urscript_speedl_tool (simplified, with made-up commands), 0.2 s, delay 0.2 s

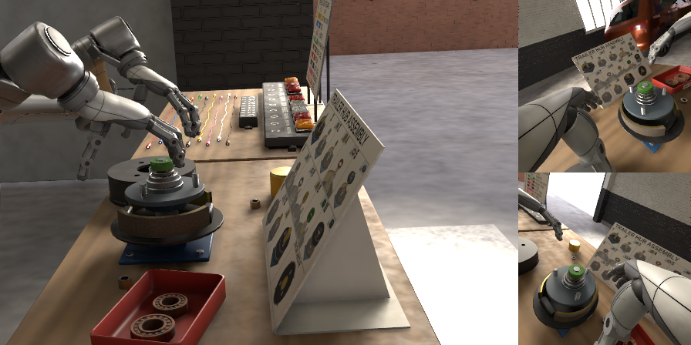R -221 294 997, -4 97 22, 94 -4 33, 104, tips 7 -25 126, 25 124 128, 6 125 128, -12 126 124. L -222 312 1274, -4 95 -30, -95 5 30, 104, tips 7 25 127, 25 -125 127, 7 -125 128, -12 -125 124. Base. Camera 487, -1 30 95, 100 4 0

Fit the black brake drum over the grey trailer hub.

right: speedl(in_tool([0.252, 0.025, 0.106, -0.11, 0.44, 0.32]), a=5)
right: rq_move(0)
right: set_thumb([0.001, 0.018, 0.008])
right: set_index([0.000, -0.010, 0.003])
right: set_middle([0.000, -0.008, 0.001])
right: set_ring([0.000, 0.000, 0.000])
left: speedl(in_tool([-0.259, 0.105, -0.022, 0.13, 0.54, -0.39]), a=5)
left: rq_move(0)
left: set_thumb([0.001, -0.008, 0.005])
left: set_index([0.000, 0.013, 0.006])
left: set_middle([0.000, 0.008, 0.002])
left: set_ring([0.000, 0.000, 0.000])
set_base([0.000, 0.000, 0.00])
